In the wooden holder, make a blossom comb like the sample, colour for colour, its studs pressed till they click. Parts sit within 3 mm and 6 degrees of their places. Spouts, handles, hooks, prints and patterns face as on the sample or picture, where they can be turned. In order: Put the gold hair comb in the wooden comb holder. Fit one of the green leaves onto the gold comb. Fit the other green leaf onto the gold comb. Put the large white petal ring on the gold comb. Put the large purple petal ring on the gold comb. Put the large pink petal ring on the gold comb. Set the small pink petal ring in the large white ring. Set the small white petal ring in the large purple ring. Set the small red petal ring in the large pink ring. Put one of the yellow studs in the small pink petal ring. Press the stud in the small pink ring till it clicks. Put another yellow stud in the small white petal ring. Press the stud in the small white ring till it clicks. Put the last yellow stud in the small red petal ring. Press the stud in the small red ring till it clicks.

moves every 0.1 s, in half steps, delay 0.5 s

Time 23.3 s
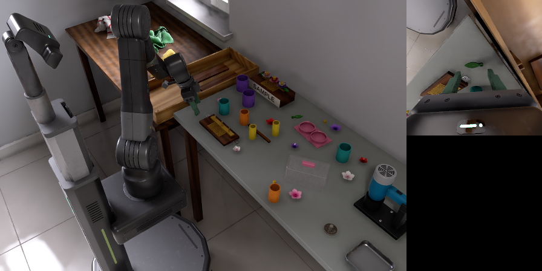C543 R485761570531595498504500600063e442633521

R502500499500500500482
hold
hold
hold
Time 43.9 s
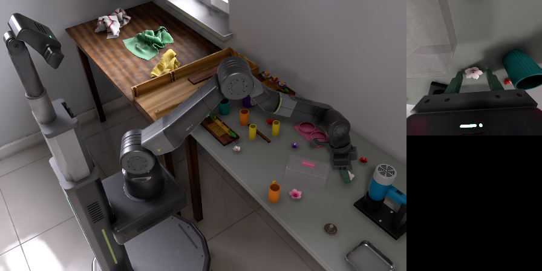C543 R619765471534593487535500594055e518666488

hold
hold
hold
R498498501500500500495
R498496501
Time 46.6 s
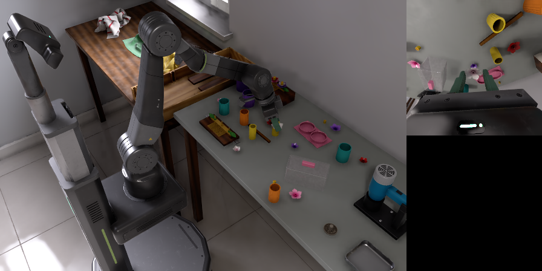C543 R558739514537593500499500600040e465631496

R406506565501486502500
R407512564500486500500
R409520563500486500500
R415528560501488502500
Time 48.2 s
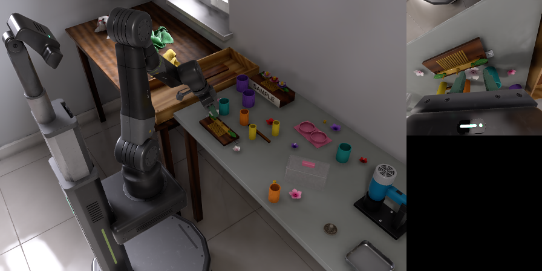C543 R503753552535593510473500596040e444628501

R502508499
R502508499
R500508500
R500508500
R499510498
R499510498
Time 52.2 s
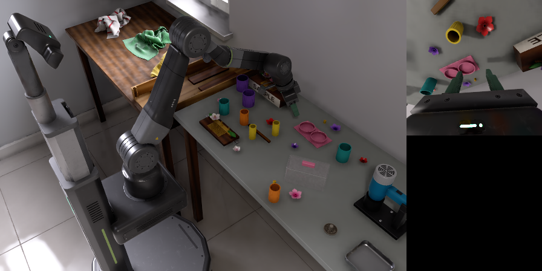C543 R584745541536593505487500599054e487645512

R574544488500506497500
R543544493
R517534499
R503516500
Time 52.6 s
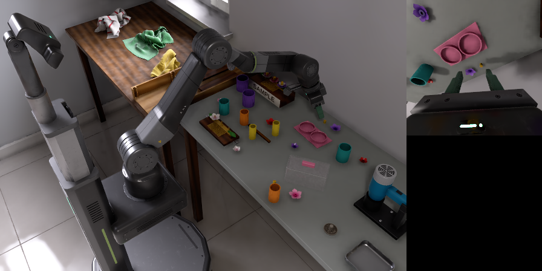C543 R611747537537593503492500600054e508662515

R499504498500500500500
hold
R497498500
hold
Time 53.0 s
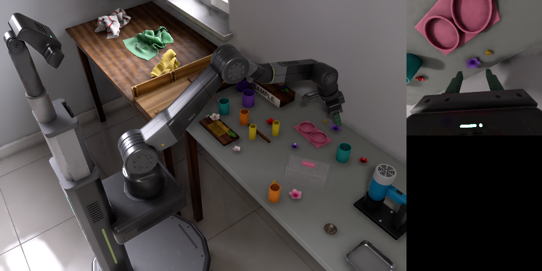C543 R624756535537593502496500600054e516672516

hold
R496496501
hold
hold
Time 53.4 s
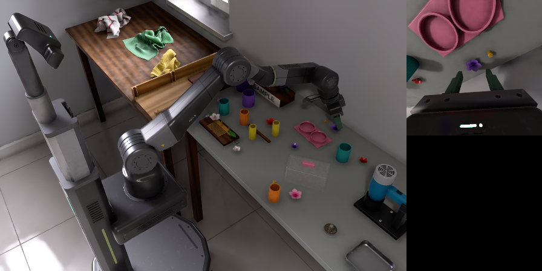C543 R624758535537593502496500600054e517673516

R498498501
hold
hold
R497504500
R497512500500502500500
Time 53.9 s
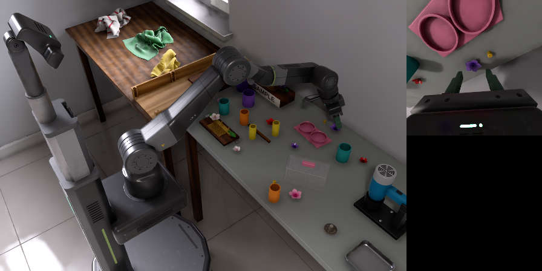C543 R624758535537593502496500600054e517673516

R499522498500504500500
R500526500
R497522500
R497514500
R497506500
hold
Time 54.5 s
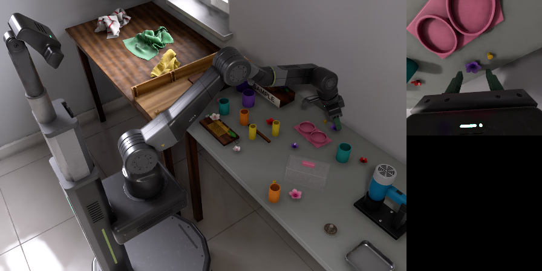C543 R624760535537593501497500600054e517674516

hold
R497498500500500500483
hold
hold
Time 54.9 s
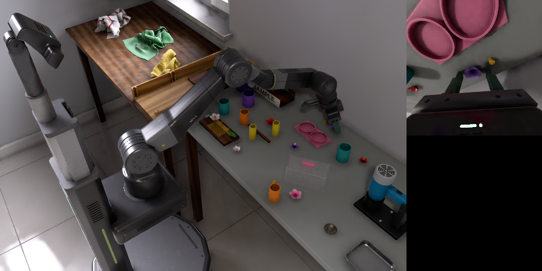C543 R624765535537593501497500600054e518676517

hold
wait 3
R500498500500500500495
hold
hold
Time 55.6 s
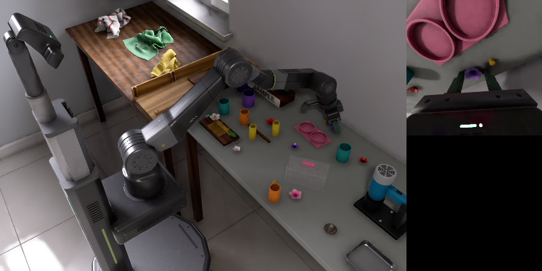C543 R624765535537593501497500600041e518676517

hold
R496484501
R490468500
R472450500499498498500
R449442498500496500500
R425442497500494500500
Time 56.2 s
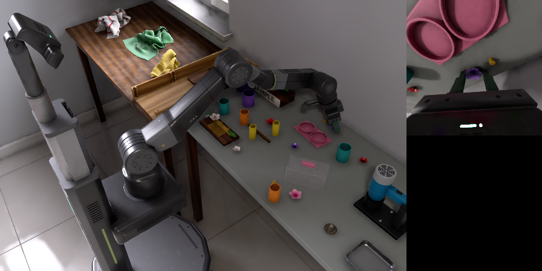C543 R624765535537593501497500600040e518676517

R409452497500494500500
R399462498500494500500
R398470496500494500500
R397476497498492501500
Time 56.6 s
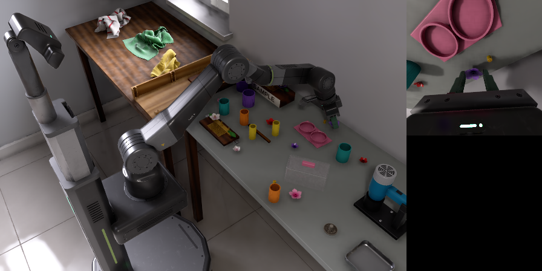C543 R619756535537593501496500600040e513667515

R397480497500494503500
R395482496501494502500
R395482496500494500500
R395482496500494500500
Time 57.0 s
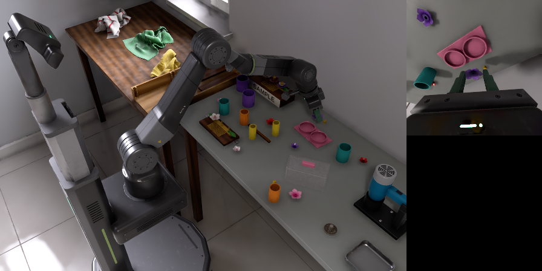C543 R601748534538593503492500600040e501654513

R395482496498492501500
R395482496500492503500
R395482496501494502500
R395484496500494500500
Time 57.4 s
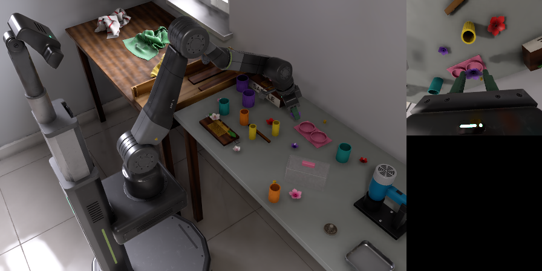C543 R576743534537593505486500599040e480639507

R395488496500494500500
R395496496501494502500
R398506496501494502500
R404522497498494501500
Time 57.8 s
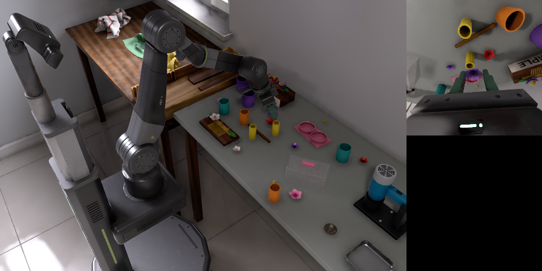C543 R553740533537593507481500598040e463631501

R412536497498494501500
R436548498501494502500
R463552499501496502500
R484544500
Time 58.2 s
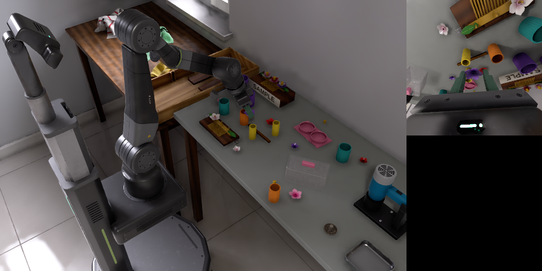C543 R531739532537593509477500597040e447627493

R494530499500498500500
hold
R500502500
hold
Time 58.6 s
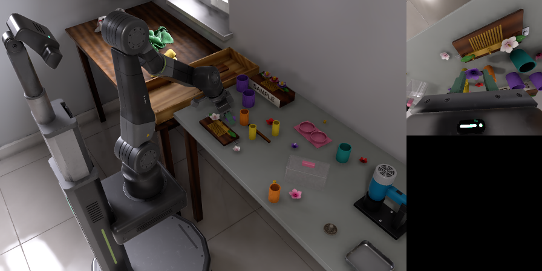C543 R517747532536593510473500596040e443626491

hold
hold
hold
R503502497
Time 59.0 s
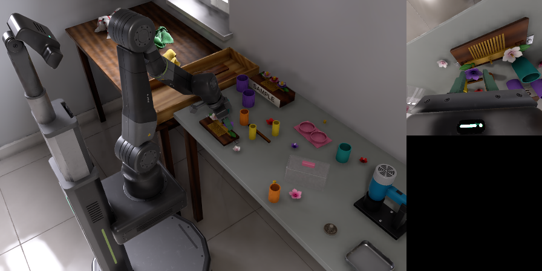C543 R516752532536593510472500596040e446627495

hold
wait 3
R500502500
R498506501
R498508501
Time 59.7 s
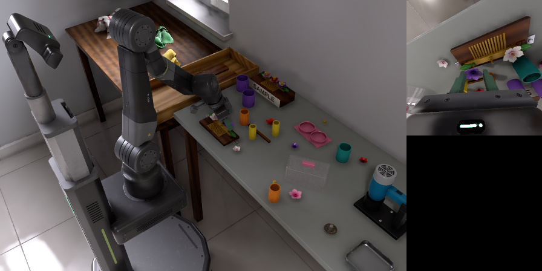C543 R516753532536593510472500596040e447627495

R500508500
R499508498
R499510498
R500512500
R502510499
R500510500
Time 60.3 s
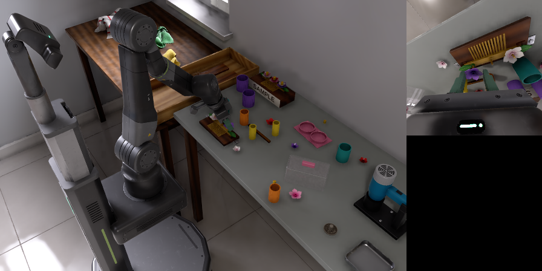C543 R516754532536593510472500596040e448627496

R500510500
R500506500
R499502498500500500510
R499500498500500500507
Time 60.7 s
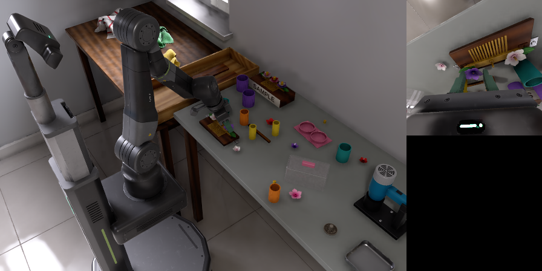C543 R516756532536593510472500596040e450628498

hold
hold
hold
hold
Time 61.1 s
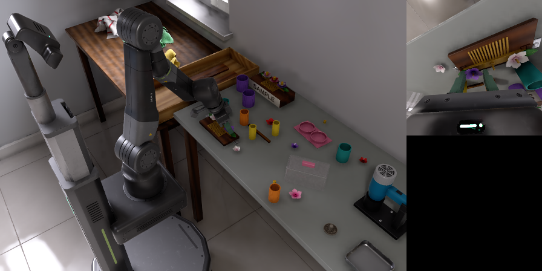C543 R516758532536593510472500596040e451628499

hold
hold
R499486498
R502470496500500500507
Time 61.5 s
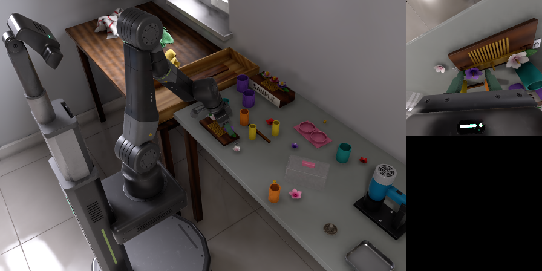C543 R516758532536593510472500596047e451628499

R510450484500498500500
R523440468500494500500
R536450444500490500500
R550468425498490501500
R558484416498490501500
R559490415498490501500
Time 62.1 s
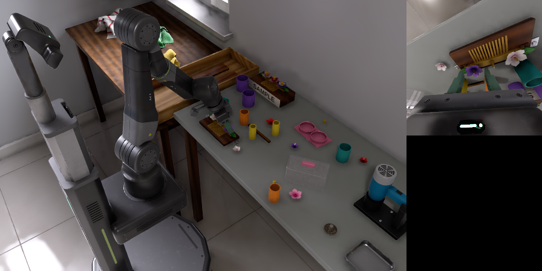C543 R517754531536593510472500596047e447627494

R558494413498488501500
R557494412498488501500
R558496410497490500500
R559494412497490500500
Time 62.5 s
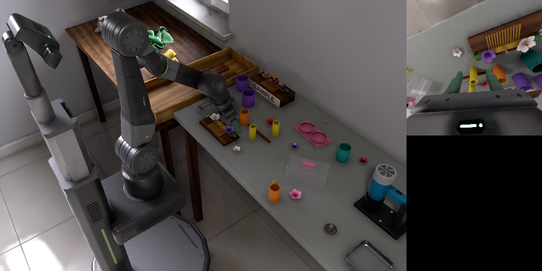C543 R524745520535593513466500594054e443626488

R559494412497490500500
R558494413498490501500
R556494414498490501500
R558494413497490500500
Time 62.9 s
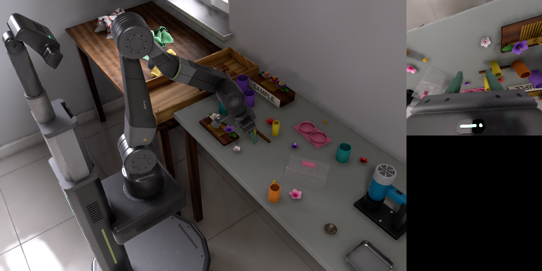C543 R538743500532593516457499590054e451627486

R556494414499490498500
R555498416500488500500
R553514420498488501500
R548536426498490501500
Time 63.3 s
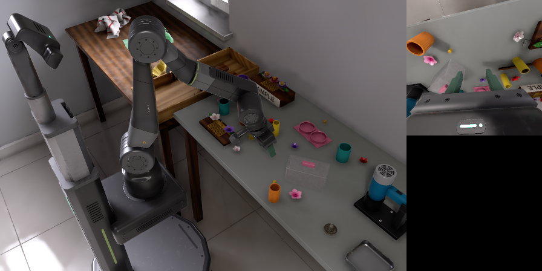C543 R549742483530594518451499587054e460629483

R532560450497492500500
R515572474499492498500
R504560492
R500538497
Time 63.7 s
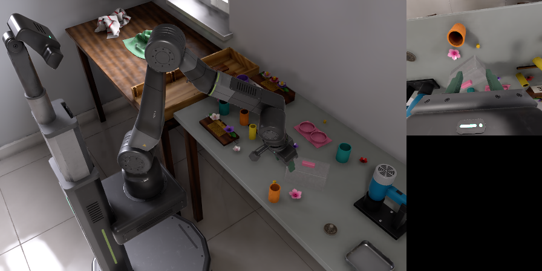C543 R562741464529594520444499583054e472633477

R498518501
hold
hold
hold
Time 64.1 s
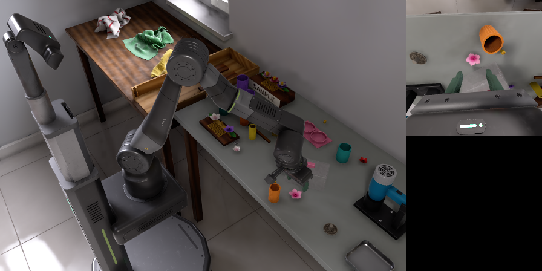C543 R570754452526594522438500578054e488641469

hold
hold
R496496501
R494496502
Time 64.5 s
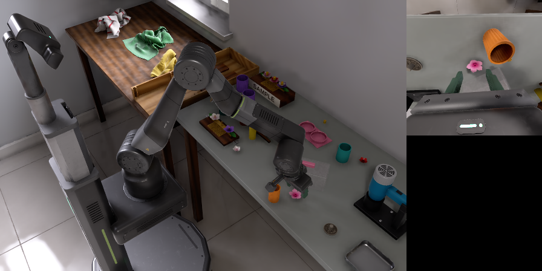C543 R570758452527594521438500578054e490642469

R497498503
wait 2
R497504500
R497512500500502500500
R498522501500504500500
R498526501500504500500
